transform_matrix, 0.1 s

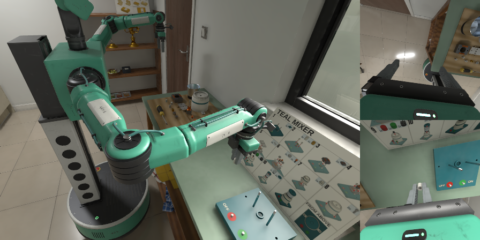R 554 -580 152, 0 1 -100, 1 -100 -1, 13. L 553 458 313, 0 0 -100, 0 -100 0, 110. Base. Camera 183 -943 647, 30 77 -57, 94 -35 3
right matrix: 1.000 0.009 0.003 0.554 0.009 -1.000 0.010 -0.580 0.003 -0.010 -1.000 0.152; gripper: 0.013
left matrix: 1.000 0.000 -0.002 0.553 0.000 -1.000 -0.001 0.458 -0.002 0.001 -1.000 0.313; gripper: 0.110
base: 0.000 0.000 0.000

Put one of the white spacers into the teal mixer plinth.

right matrix: 1.000 0.009 0.007 0.562 0.008 -1.000 0.011 -0.633 0.007 -0.011 -1.000 0.158; gripper: 0.010
